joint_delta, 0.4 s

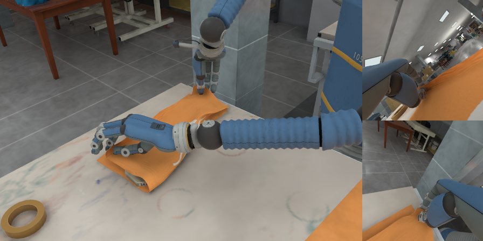R joints 124 -8 30 70 135 83 -27, 725 -124 52, 10 6 -99, -30 -95 -9, 0, tips 28 73 196, 37 94 200, 7 88 198, -22 83 193. L joints 80 27 89 55 -6 6 -96, 1076 181 45, 66 -17 -73, -64 38 -67, 10, tips 34 -87 187, 38 -109 202, 7 -138 199, -22 -139 194. Torso joints 120. Camera 1019 1027 737, -14 -81 -58, -98 21 -6

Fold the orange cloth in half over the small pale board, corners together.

R547505521560476473476500t501523490i499482494m500495498r500500500 L534528460532522488509490t501496498i500512497m500500500r500500500
